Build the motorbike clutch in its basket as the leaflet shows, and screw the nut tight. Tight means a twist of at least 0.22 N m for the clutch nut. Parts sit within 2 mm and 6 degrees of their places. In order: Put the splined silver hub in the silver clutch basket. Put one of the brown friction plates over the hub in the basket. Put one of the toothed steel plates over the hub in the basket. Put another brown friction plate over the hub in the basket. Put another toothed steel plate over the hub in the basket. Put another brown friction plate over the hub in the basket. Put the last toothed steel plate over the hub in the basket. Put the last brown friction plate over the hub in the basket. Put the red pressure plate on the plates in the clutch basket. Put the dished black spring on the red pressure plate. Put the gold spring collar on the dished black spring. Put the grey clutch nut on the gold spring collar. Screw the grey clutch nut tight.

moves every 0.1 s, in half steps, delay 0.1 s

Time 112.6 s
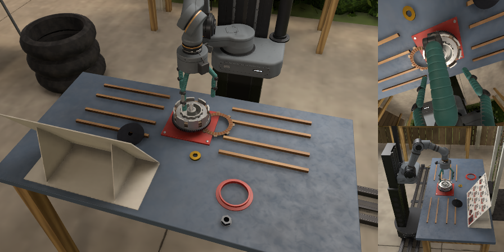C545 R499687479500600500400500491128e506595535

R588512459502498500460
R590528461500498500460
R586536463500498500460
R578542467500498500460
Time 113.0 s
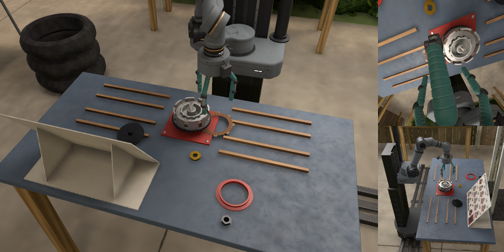C545 R517688471500600501401500489118e512596527

R556562475498498500460
R528580486498498498460
R508576496498498498460e506528474
R500562500498500498460e500526486
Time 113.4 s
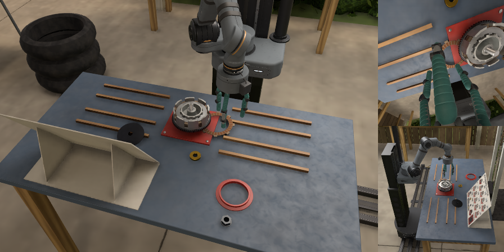C545 R530701466499600501401499488082e519600516

R498540502498500498467
R500522500
R500512500
hold
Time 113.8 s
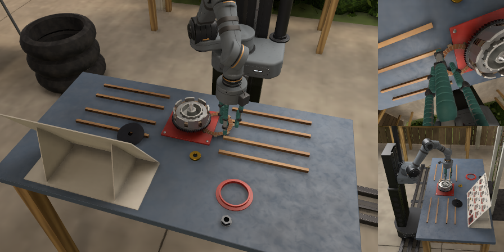C545 R530711466500600501401500488046e519605513

hold
hold
hold
hold
hold
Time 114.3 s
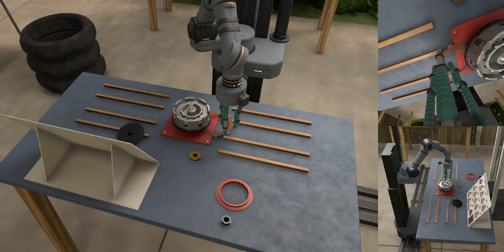C545 R530712466500600500401500488040e519605513

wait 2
R502502504500492500500
R504502508500482500500
R506502510500472500500
R508500512500468498500
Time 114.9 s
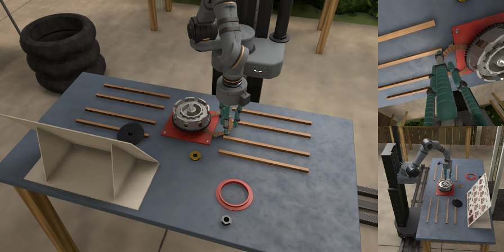C545 R530712467500600500402500479040e519604513

R508502514500466498500
R506502516500466498500
R508502516500466498500
R510502514500466498500
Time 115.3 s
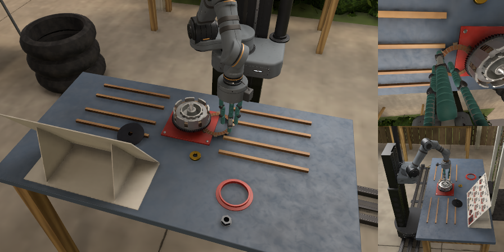C545 R532713470501600500411501454040e519603515

R508502514500466498500
R508500514500466498500
R508502516502468500500
R508504514502470500500
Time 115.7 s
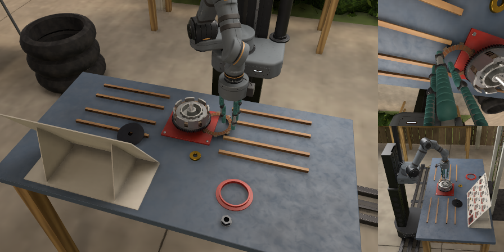C545 R534713473503600501426502433040e520602517

R506508510500476498500
R504514506500484498500
R502516504
R502516500
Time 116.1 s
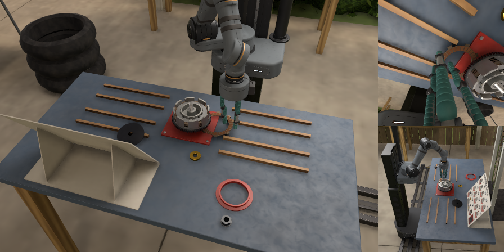C545 R535715475503600502438503422040e520602517

R500512500500500500500
hold
R500502500
R500502500500500500469
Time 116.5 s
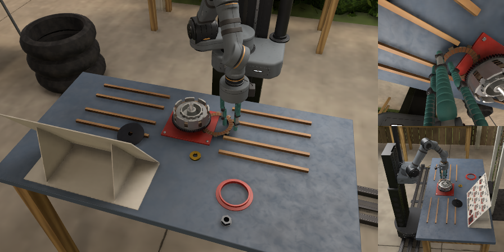C545 R535717475503600502438503421040e521603516

hold
hold
hold
hold
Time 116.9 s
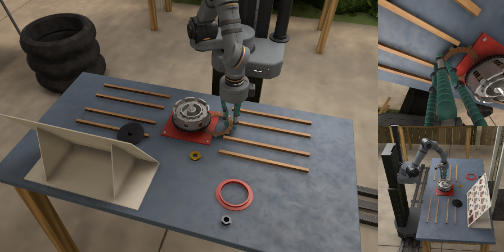C545 R535717475503600502438503421023e521603516

hold
hold
hold
hold
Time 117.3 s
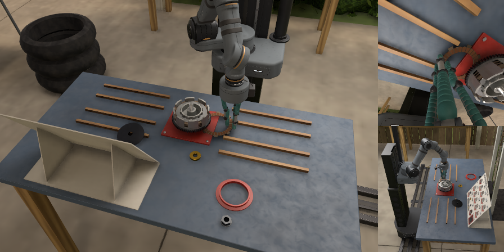C545 R535717475503600502438503421020e521603516

hold
R506492500498500504500
R516488500494500506500
R536490500496500506500
R552494501
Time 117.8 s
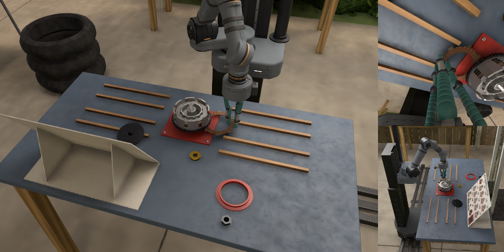C545 R537716475500600499438499421020e522602517

R556488499
R552474499
R530442500
R502412502
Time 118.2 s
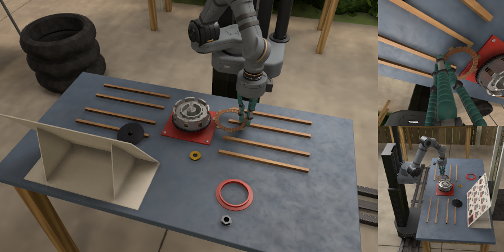C545 R549709475499600499438499421019e527600518

R466410502500504498500
R438420501502508500500
R414444501502510500500
R400464501502512502500
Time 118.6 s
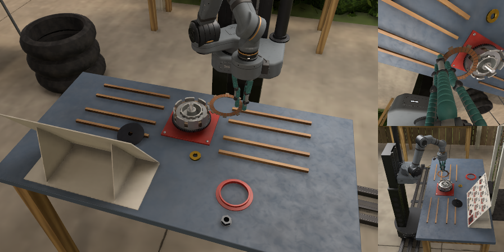C545 R540693475501600499435499424019e521596526

R394484501502514502500
R394502501502514502500
R410522501500512502500
R432534501500508502500
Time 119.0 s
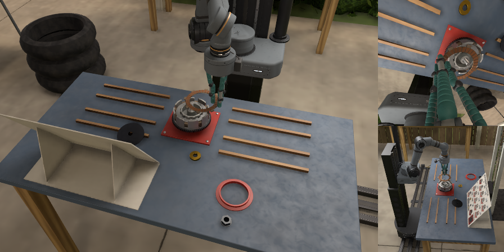C545 R518691476501600500428501431020e513595530

R460532502500504502500
R480522500e492510496
R494512500e496510504
Re500502500
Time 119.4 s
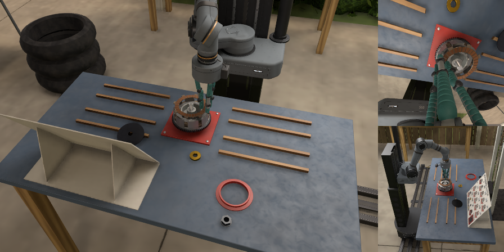C545 R510697476500600500426500433019e509596529

R500502500
R500500498500502500500
hold
hold
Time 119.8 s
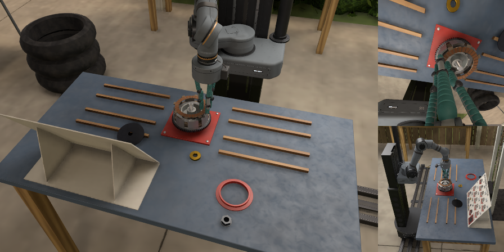C545 R510697476500600500426500433019e509597529

hold
hold
hold
R500508500
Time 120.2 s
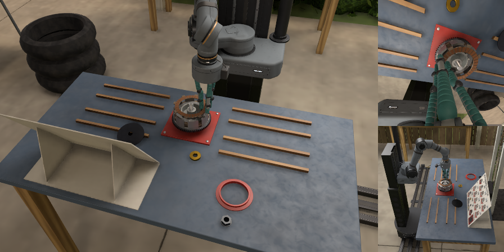C545 R510697476500600500426500433019e509597529

R500516500
R500514500
R500508500
R500504500
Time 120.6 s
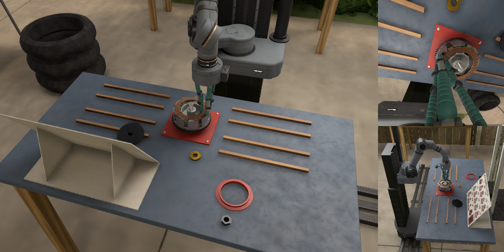C545 R510700476500600500426500433019e509597528

hold
hold
R500500502500500500516
hold
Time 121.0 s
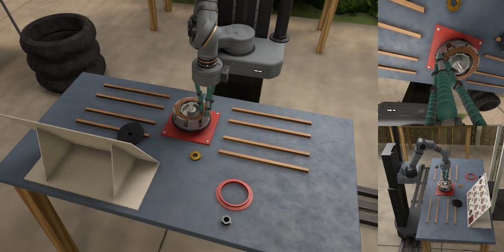C545 R510700476500600500426500433020e509597528

R500500500
hold
hold
hold
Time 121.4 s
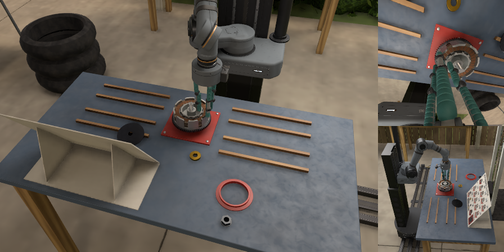C545 R510700476500600500426500433035e509597528

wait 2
R502472500
R502442498
R502426484
R508428466500498500500
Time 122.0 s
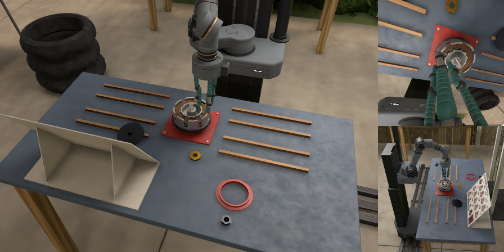C545 R511692476500600500426500433036e509596530

R517468436
R523512412502498502540
R525534400502498502540
R527536400500498500540
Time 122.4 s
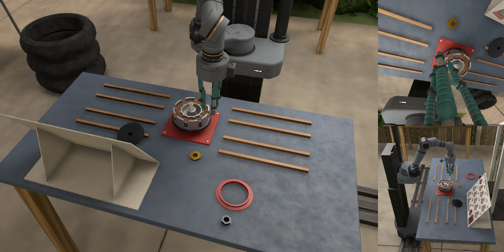C545 R514687461500600501427500432038e512598520

R525534402498498500540
R525534402496498502540e521550410
R525536400496498502540
R525536400496498500540
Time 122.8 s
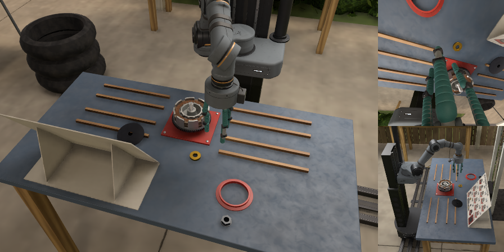C545 R520695439500600501428501431070e516607499

R525536400496498500536
R525536400
R525536400
R525534404498498502500
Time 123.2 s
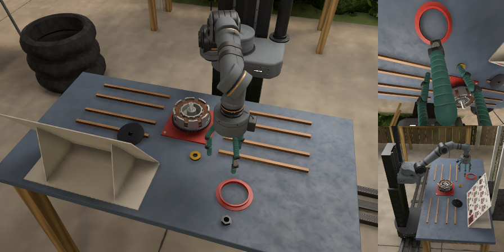C545 R526703418500600501428501430106e522620478

R523534414
R519530428
R509524454
R502518478
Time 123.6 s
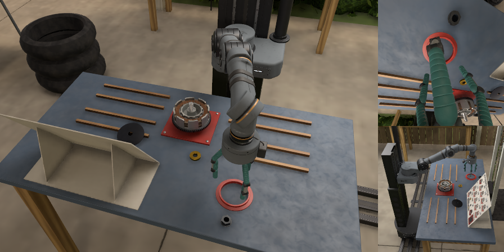C545 R531709402500600501429501430110e531636461

R498510492
R498504496
R500502498498498500500
hold
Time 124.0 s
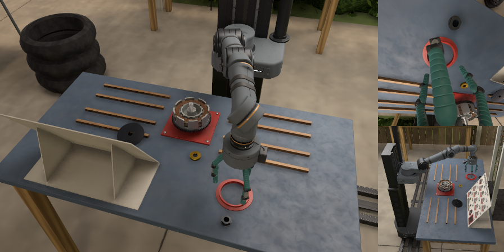C545 R530712400500600500429500430110e532639459

hold
hold
hold
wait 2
R500520498500502500500
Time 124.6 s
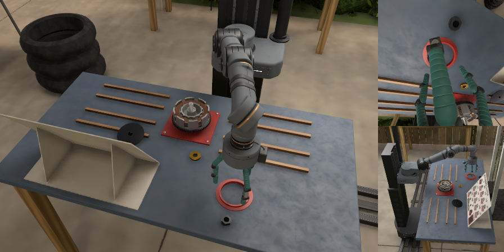C545 R530712400500600500429500429110e532639459

R500538494502502498500
R500538494
R500526496
R500512500
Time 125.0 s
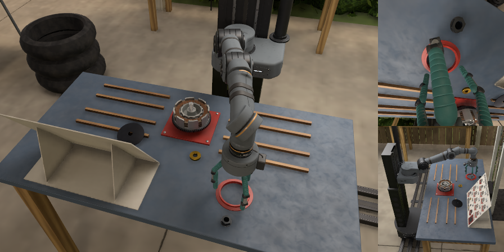C545 R530718399500600501429501430110e532643458

R498504502
hold
hold
hold
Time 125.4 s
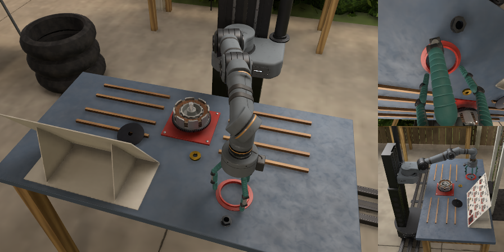C545 R530719399500600501429501430110e531643458

R502500500500500500475
hold
hold
hold
hold
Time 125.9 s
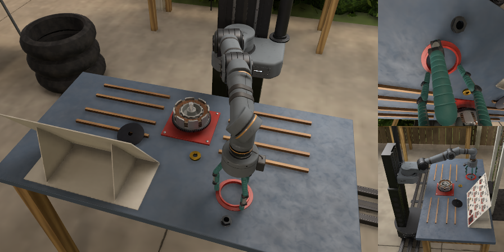C545 R530719399500600501429501430098e531643458

hold
hold
hold
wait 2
R494476514
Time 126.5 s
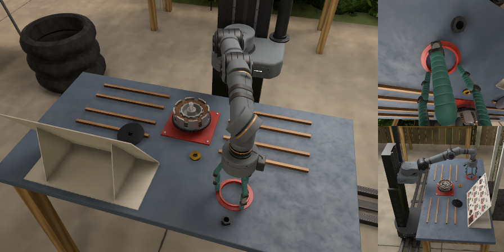C545 R530719399500600501429501430097e531643458

R486450530e478454532
R473440558500502500500
R467446580
R463450592
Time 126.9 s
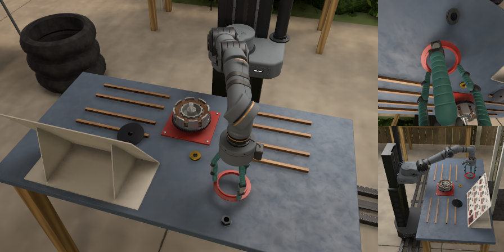C545 R527711406500600500428500430097e527634465

R463456596
R461460596
R461460596504502498500
R461458596
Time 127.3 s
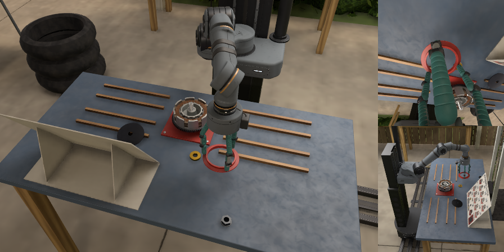C545 R519701426500600499428499430097e518617484

R461458594
R461458596502502500500
R461460596
R459464596
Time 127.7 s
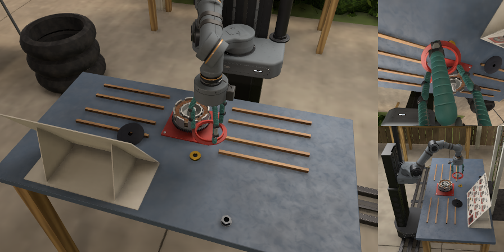C545 R511692447500600499427500431097e511605505

R459470596
R457486597
R459506596504502500500
R469530574
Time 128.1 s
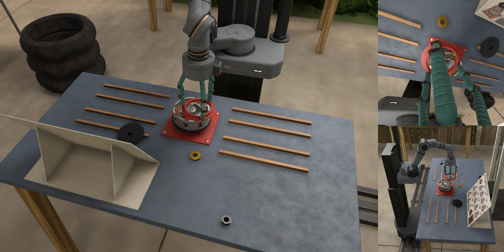C545 R502686468500600499427499432097e507597525

R477548552
R488542526
R496526508e494512498
R500514500
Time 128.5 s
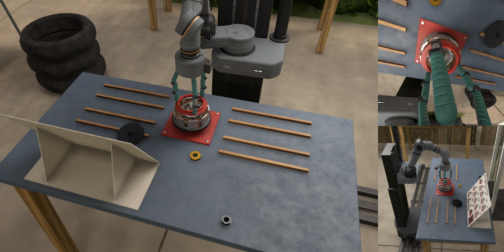C545 R497694480500600501427501432097e505596533

R500506500
R500502500
hold
hold
